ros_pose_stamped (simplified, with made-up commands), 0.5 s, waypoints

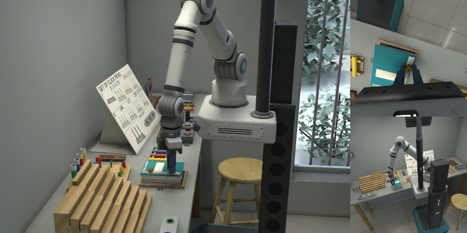R 222 432 850, 0 0 -100, -43 90 0, 19. Base. Camera -53 1874 1531, 17 -93 -32, -98 -18 0
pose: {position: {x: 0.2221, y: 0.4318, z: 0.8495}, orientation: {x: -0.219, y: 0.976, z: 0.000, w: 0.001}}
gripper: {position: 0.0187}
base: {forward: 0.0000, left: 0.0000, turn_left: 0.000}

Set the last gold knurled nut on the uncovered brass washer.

pose: {position: {x: 0.2225, y: 0.4322, z: 0.8495}, orientation: {x: 0.329, y: 0.944, z: 0.003, w: 0.000}}
gripper: {position: 0.0090}
base: {forward: -0.0002, left: 0.0000, turn_left: 0.000}
